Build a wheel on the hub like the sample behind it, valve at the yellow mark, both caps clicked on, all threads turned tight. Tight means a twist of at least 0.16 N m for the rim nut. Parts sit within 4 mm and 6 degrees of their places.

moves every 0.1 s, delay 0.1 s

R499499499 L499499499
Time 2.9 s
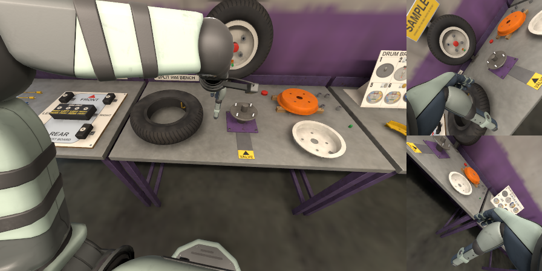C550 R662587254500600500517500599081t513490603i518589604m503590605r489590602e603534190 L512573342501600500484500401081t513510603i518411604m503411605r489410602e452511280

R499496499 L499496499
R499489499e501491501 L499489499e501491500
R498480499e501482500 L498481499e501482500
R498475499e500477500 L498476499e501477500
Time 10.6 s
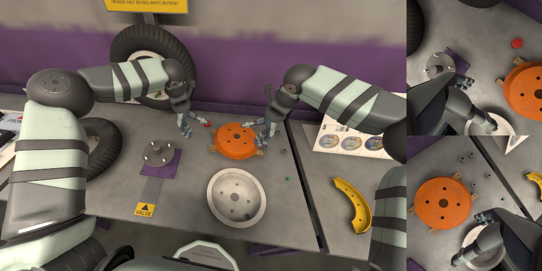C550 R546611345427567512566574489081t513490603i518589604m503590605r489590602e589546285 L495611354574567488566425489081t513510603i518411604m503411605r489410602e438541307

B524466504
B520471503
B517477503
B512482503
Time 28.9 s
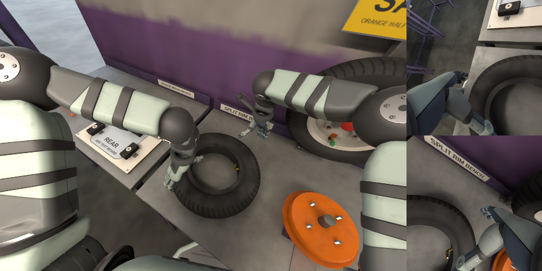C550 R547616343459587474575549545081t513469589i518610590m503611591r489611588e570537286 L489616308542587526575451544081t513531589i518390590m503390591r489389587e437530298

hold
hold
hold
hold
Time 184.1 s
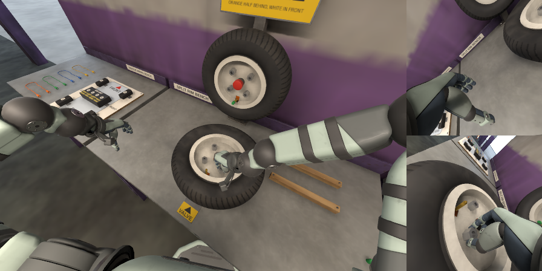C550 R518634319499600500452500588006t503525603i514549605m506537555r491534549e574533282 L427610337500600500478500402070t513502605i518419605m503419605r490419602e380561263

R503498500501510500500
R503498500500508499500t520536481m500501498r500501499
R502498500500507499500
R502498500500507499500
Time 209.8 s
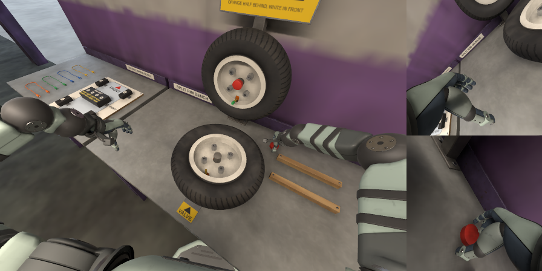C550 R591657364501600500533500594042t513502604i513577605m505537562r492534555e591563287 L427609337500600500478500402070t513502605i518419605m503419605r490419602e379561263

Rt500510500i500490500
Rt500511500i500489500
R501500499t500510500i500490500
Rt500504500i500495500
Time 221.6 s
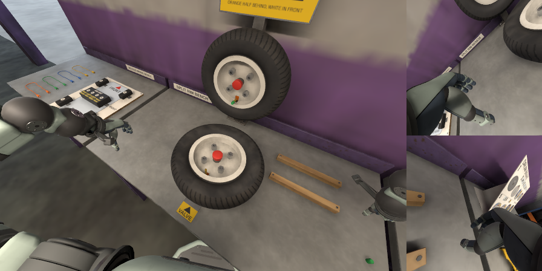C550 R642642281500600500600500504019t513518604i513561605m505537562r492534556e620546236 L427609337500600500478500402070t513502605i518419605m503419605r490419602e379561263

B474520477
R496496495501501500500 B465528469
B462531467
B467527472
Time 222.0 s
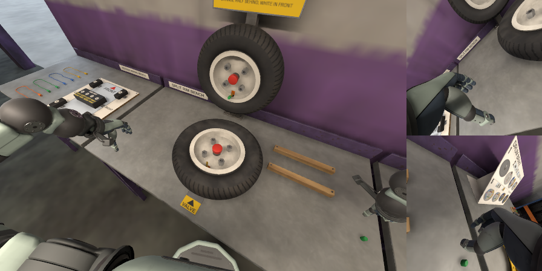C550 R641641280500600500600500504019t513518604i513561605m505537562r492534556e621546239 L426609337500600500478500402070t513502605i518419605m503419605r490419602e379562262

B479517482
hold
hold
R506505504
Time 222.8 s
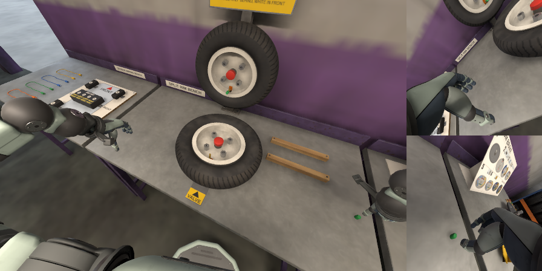C550 R642641281500600500600500503019t513518604i513561605m505537562r492534556e621546237 L427609337500600500478500402070t513502605i518419605m503419605r490419602e379561263

hold
hold
hold
hold
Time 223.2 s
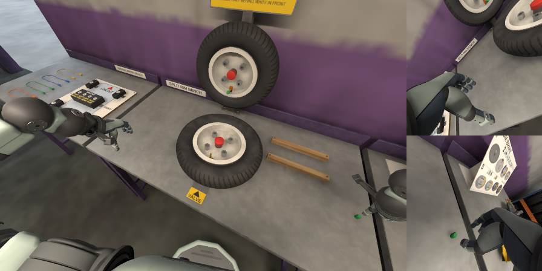C550 R642641281500600500600500503019t513518604i513561605m505537562r492534556e620546236 L427609338500600500478500402070t513502605i518419605m503419605r490419602e379561263

hold
hold
hold
hold
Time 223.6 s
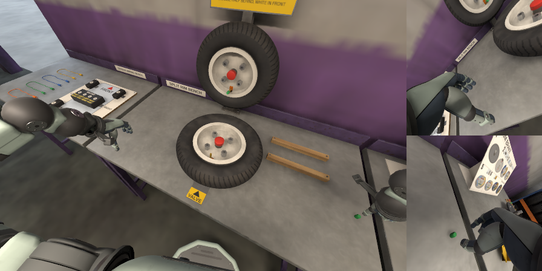C550 R642641281500600500600500503019t513518604i513561605m505537562r492534556e621546237 L427609338500600500478500402070t513502605i518419605m503419605r490419602e379561263

R501509501
R502519501
R502527501
R501529502
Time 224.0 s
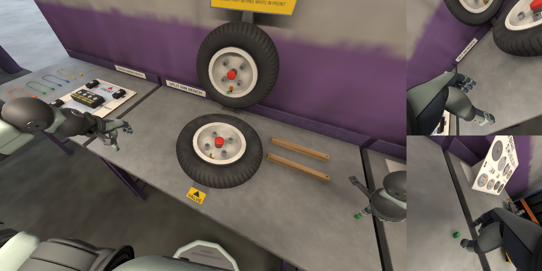C550 R643648282500600500600500503019t513518604i513561605m505537562r492534556e621549240 L427609338500600500478500402070t513502605i518419605m503419605r490419602e379561263

R500526501
R500519500
R500510499
hold
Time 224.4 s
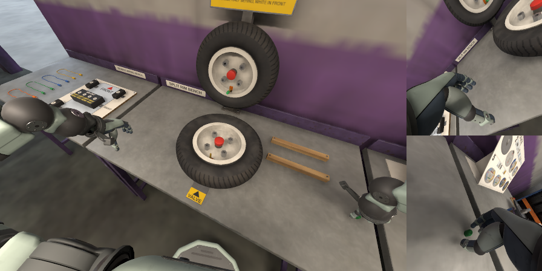C550 R643657282500600500600500503019t513518604i513561605m505537562r492534556e622554245 L427609337500600500478500402070t513502605i518419605m503419605r490419602e379561263

hold
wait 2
Rt500503500i500497500
Rt500505500i500496500
Ri500496500
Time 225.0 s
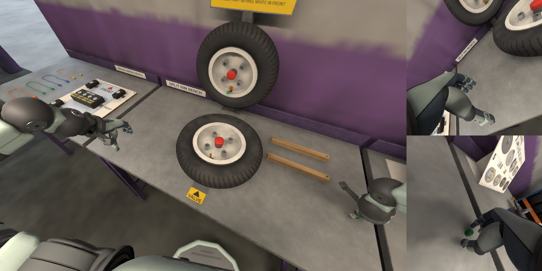C550 R643657282500600500600500503018t513518604i513560605m505537562r492534556e622554245 L427609338500600500478500402070t513502605i518419605m503419605r490419602e379561263

Rt500504500i500496500
Rt500503500i500496500
Rt500503500i500496500
Rt500503500i500496500
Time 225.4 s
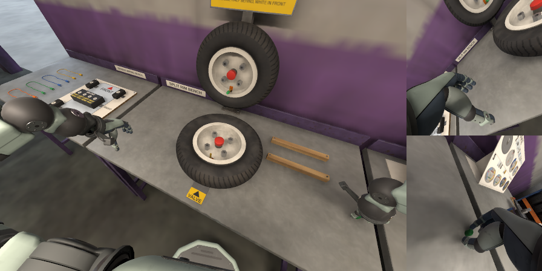C550 R643657282500600500600500503010t513523604i513556605m505536562r492534556e622554245 L427609338500600500478500402070t513502605i518419605m503419605r490419602e379561263

Rt499503500i500496500
Rt499503500i500495500
Rt500503500i501495500
Rt500502500
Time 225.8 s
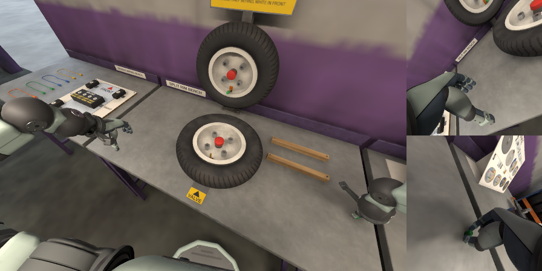C550 R643657282500600500600500503005t512527604i513551605m505536562r492534556e622554245 L427609338500600500478500402070t513502605i518419605m503419605r490419602e379561263

Rt501503499i501496499r500500499
Rt501507498i501494497m500500497r500500497
hold
Rt501508498i501493498
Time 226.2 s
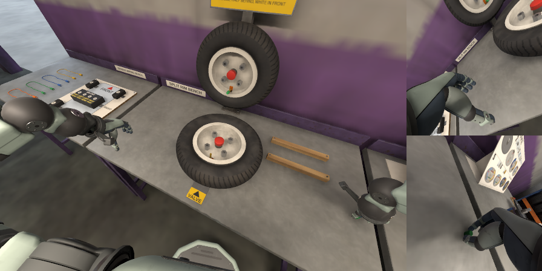C550 R643657282500600500600500503003t513527604i514549605m505537562r492534555e622554245 L427609338500600500478500402070t513502605i518419605m503419605r490419602e379561263

Rm500500497r500500498
Rr500500498
Rm500500497r500500498
R499492499
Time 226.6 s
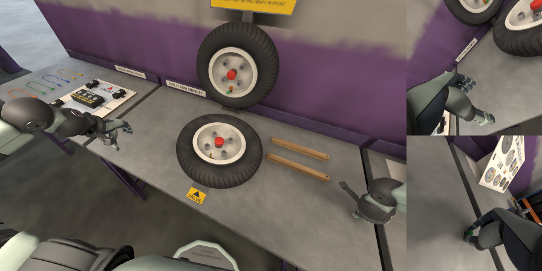C550 R643657282500600500600500503003t513528604i514549606m505537557r492534551e622554245 L427609338500600500478500402070t513502605i518419605m503419605r490419602e379561263

R499479499m500500498r500500498
R489468503500496500500e497483489
R470465510500490500500e493479496
R452469516500485500500m500501499r500501499
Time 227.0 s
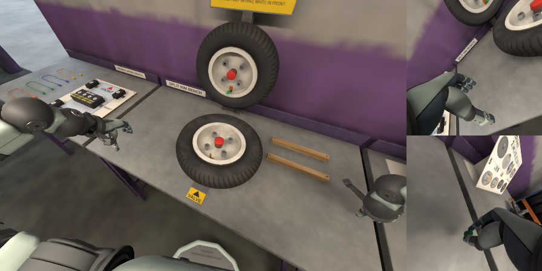C550 R641649283500600500600500505003t513528604i514549606m505537556r492534550e621550241 L427609337500600500478500402070t513502605i518419605m503419605r490419602e379561263

R441473521500482500500
R437476523500480500500
R437477523500480500500
R437477522500480501500e468476529
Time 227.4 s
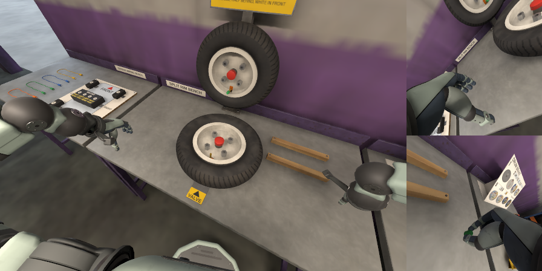C550 R619637291500600501596499530003t513528604i514549606m505538555r492535549e614539249 L427609338500600500478500402070t513502605i518419605m503419605r490419602e379561263

R437477521499480501500e466477527
R437477522500480500500e463478524
R437478522500480500500e461479521
R436480522500480501500e461481517
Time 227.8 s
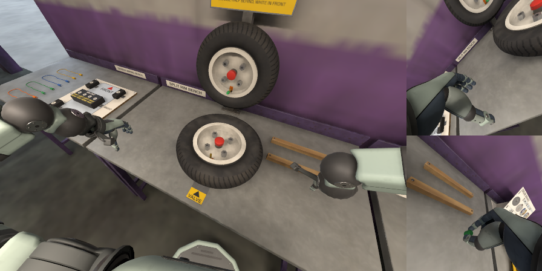C550 R593628301501600500583499556003t513528604i514549606m505538555r492535549e599529261 L427609337500600500478500402070t513502605i518419605m503419605r490419602e379561263

R436481523500480501500e462484515
R436484523500479501500e463488514
R436487523500479501500e465493514
R435490523500479501500e465497515
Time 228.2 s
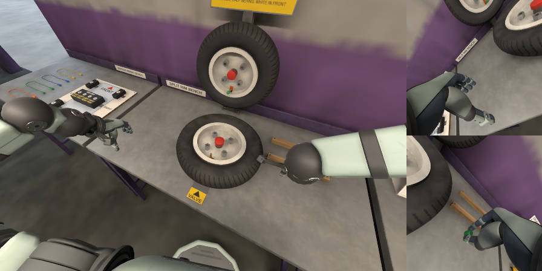C550 R567620311500600500563499577003t513528604i514549606m505538555r492535549e583522267 L427609337500600500478500402070t513502605i518419605m503419605r490419602e379561263

R434493523500479500500e466501516
R434496523500479500500
R434498523500479501500
R438499522500480501500
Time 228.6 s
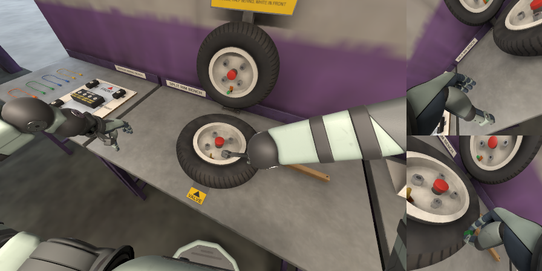C550 R539617321501600500537500593003t513528604i514549606m505538555r492535549e568521274 L427610337500600500478500402070t513502605i518419605m503419605r490419602e379561263

R442500520500481501500
R451500517500484500500
R465501512500488500500
R480500506501493501500
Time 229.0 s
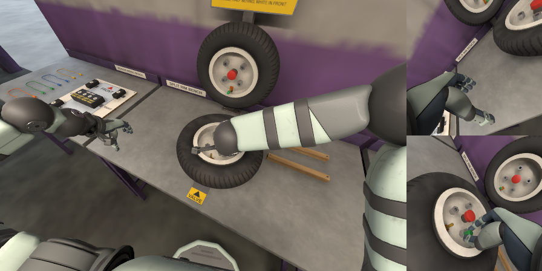C550 R515617330501600500511500599003t513528604i514549606m505538555r492535549e555525279 L427609337500600500478500402070t513502605i518419605m503419605r490419602e380561263

R493500501501497501500
hold
hold
hold
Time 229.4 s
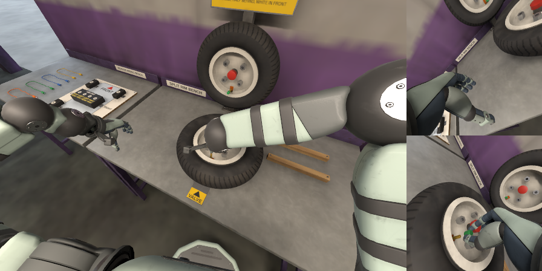C550 R509617332500600500504500600003t513528604i514549606m505538555r492535549e553526280 L427609337500600500478500402070t513502605i518419605m503419605r490419602e380561263

hold
Rt502507498r500501499
hold
R502499498
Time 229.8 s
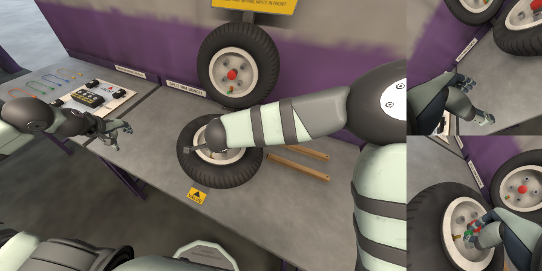C550 R509617332500600500504500600003t513528604i514549606m505538555r492535548e553526280 L427609337500600500478500402070t513502605i518419605m503419605r490419602e380561263

R503499498
hold
hold
hold
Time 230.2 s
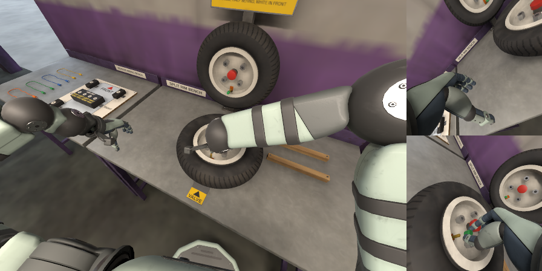C550 R510617332500600500504500600003t514528604i514549606m505538555r492536548e553526280 L427609337500600500478500402070t513502605i518419605m503419605r490419602e380561263

R500507499
R500513499
R500514499
R500511500
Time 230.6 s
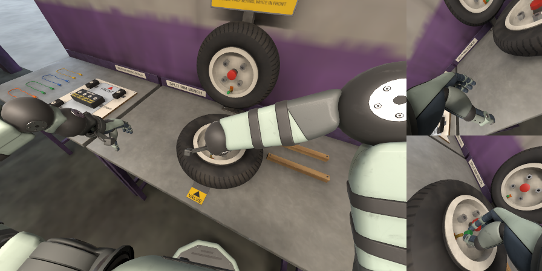C550 R509621332500600500504500600003t514528604i514549606m505538555r492536548e552528282 L427609337500600500478500402070t513502605i518419605m503419605r490419602e380561263

R501508499
R501506498
R501505498
R501505499
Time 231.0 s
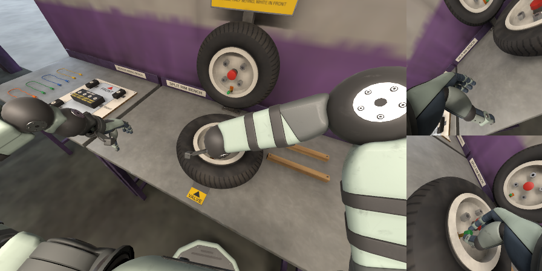C550 R509624332500600500504500600003t514528604i514549606m505538555r492536548e551529283 L427609337500600500478500402070t513502605i518419605m503419605r490419602e380561263

hold
R501501499
hold
hold
Rt499497500i500502500m499500502
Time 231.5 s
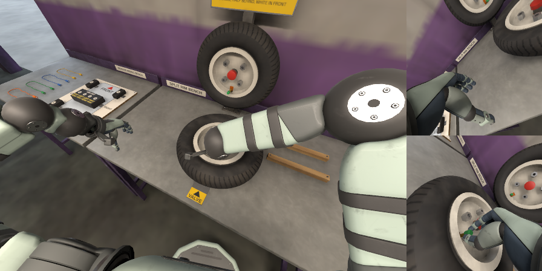C550 R509625333500600500504500600003t514528604i514549605m505538555r492536548e551530283 L427609337500600500478500402070t513502605i518419605m503419605r490419602e380561263

Ri499502500
hold
Rt499497500i499502500m500500502
Rt499499500i500502500
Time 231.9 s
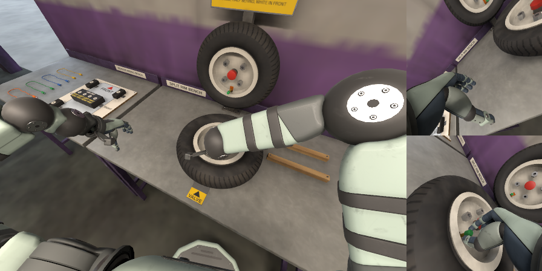C550 R509625332500600500504500600007t513525604i513551605m505538556r492536548e551530283 L427609337500600500478500402070t513502605i518419605m503419605r490419602e380561263

Rm500500502
Ri501502500m500500502
Rt500501500
Ri501502500m500500502
hold
Ri501502500
Ri501501500m500500501
R501498499i503500500m500498504
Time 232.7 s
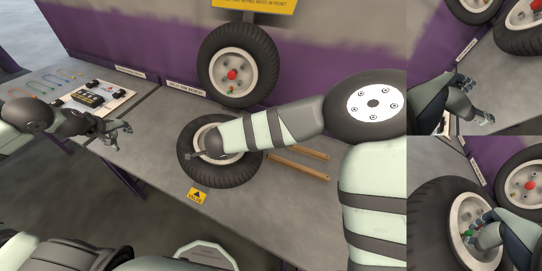C550 R509625332500600500504500600009t513524604i515554605m505538561r492536548e551530283 L427609337500600500478500402070t513502605i518419605m503419605r490419602e380561263

R501493499e504500500
R501488498m500498504
R500487497m500498504
R499489496m500498504
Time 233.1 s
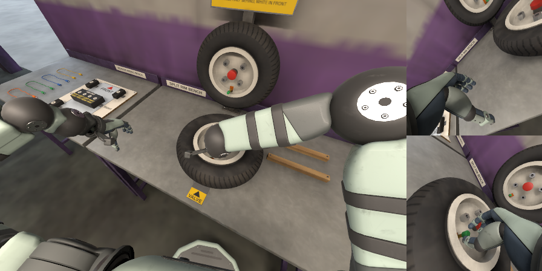C550 R509622332500600500504500600008t513524604i518554605m505535565r492536548e552530283 L427609337500600500478500402070t513502605i518419605m503419605r490419602e380561263

R498493496m500498504
Rm500498504
Rm500498504
Rm500499505
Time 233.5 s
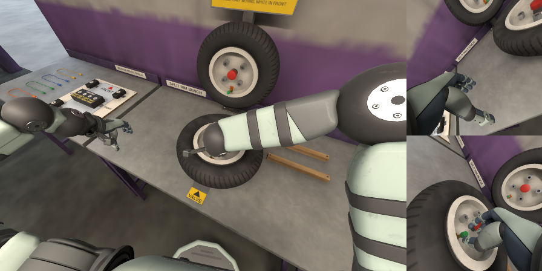C550 R509620331500600500504500600007t513524604i518554605m505533571r492536548e552528281 L427609337500600500478500402070t513502605i518419605m503419605r490419602e380561263

Rm500499505
Rm500499505
Rm500500505
Rm500500505
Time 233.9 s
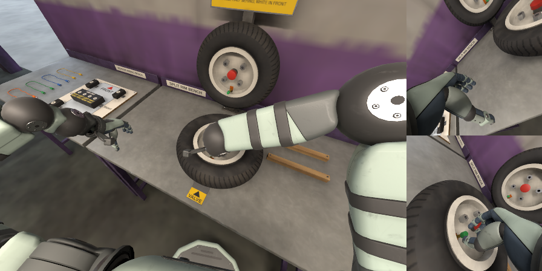C550 R508620331500600500504500600006t513524604i518554605m505531577r492536548e552528281 L427609337500600500478500402070t513502605i518419605m503419605r490419602e380561263

Rt500506500i500495500m500500505
Rt500510500i500492500m500504508
Ri500491499m500505508
Ri500493498m499504507
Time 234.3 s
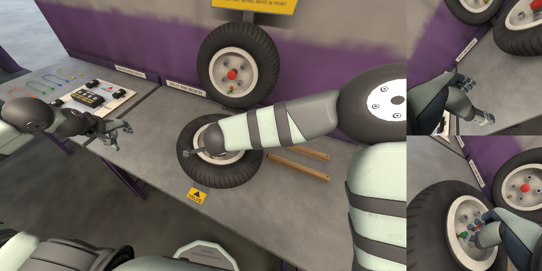C550 R509620331500600500504500600000t513531605i518548605m505534586r492536548e552528281 L427609337500600500478500402070t513502605i518419605m503419605r490419602e380561263

Rt500503499i500496499m499502506
Rm500502505
Rm500502505
Rm500503505
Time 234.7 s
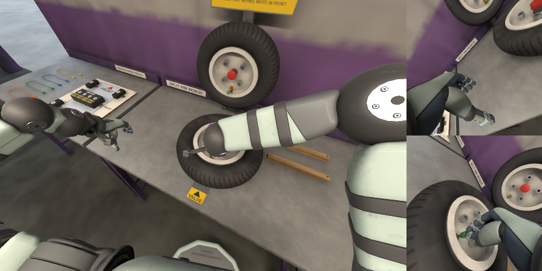C550 R509620331500600500504500600000t513534604i518544605m504536592r492536548e552528281 L427609337500600500478500402070t513502605i518419605m503419605r490419602e380561263

Rt500501500m500503505
Rm500503505
Rm500503504
Rm499503504
Rm499503504
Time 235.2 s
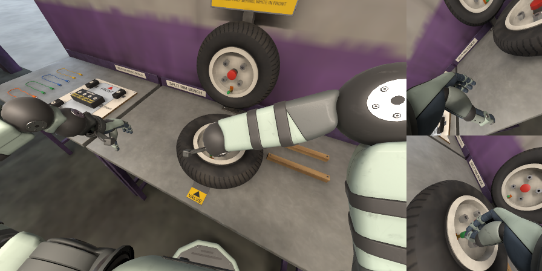C550 R509620331500600500504500600000t513534604i518544605m504541600r492536548e552528281 L427609337500600500478500402070t513502605i518419605m503419605r490419602e380561263

R501500499m499503504
R501503500
R501505500m500501501
R501507499
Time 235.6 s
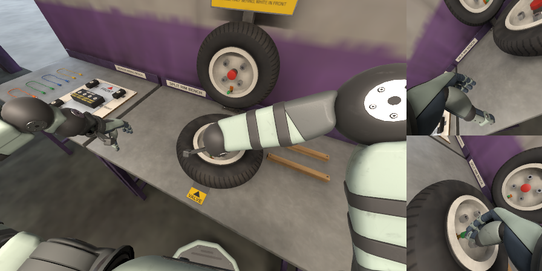C550 R509621332500600500504500600000t513534604i518544605m503544604r492536548e552529282 L427609337500600500478500402070t513502605i518419605m503419605r490419602e380561263

R501507498
R501509497
R501511496t500502499m501502502
R501513497t500504499m501503503
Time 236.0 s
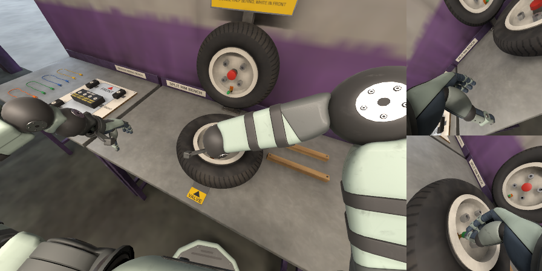C550 R509622332500600501504499600000t513533604i518544605m503542602r492536548e551529283 L427609338500600500478500402070t513502605i518419605m503419605r490419602e380561263

R502514497t500504499i500498499m501505504
Rt500505499i499498498m500506505
Rt500505499i499497498m499508505
hold
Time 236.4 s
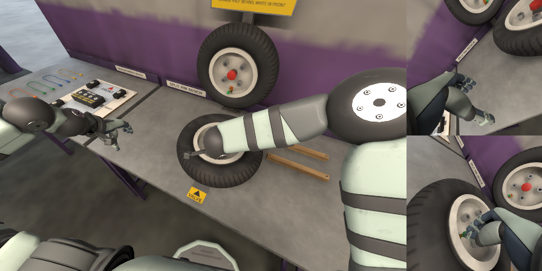C550 R509623333500600502504498600000t513534604i518545604m504541602r492536548e551530284 L427609338500600500478500402070t513502605i518419605m503419605r490419602e380561264

hold
R502509499
R502505499
R501502500
R501500501t500499500i501497500m500503503
R501499501i501495500m499505504
